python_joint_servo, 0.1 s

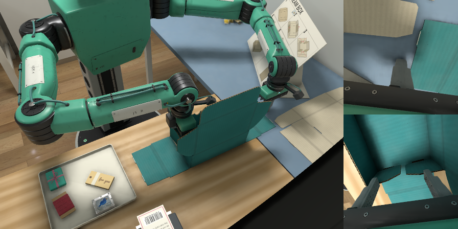R joints 91 20 -87 92 91 -93 -5, 587 -22 883, -1 1 -100, 97 -23 -1, 87. L joints 84 54 -87 88 86 -87 26, 638 373 812, 0 0 -100, -14 -99 0, 0. Torso joints 505. Base. Camera 1005 -370 1585, -54 40 -74, 59 81 1
right.servo_j([1.583, 0.351, -1.518, 1.605, 1.591, -1.622, -0.084])
right.gripper.move(0.087)
left.servo_j([1.464, 0.946, -1.526, 1.540, 1.508, -1.524, 0.453])
left.gripper.move(0.000)
torso.move(0.505)
base.move(0.000, 0.000, 0.000)

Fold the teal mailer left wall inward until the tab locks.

right.servo_j([1.570, 0.352, -1.534, 1.612, 1.570, -1.608, -0.081])
right.gripper.move(0.088)
left.servo_j([1.463, 0.928, -1.526, 1.529, 1.505, -1.525, 0.460])
torso.move(0.503)
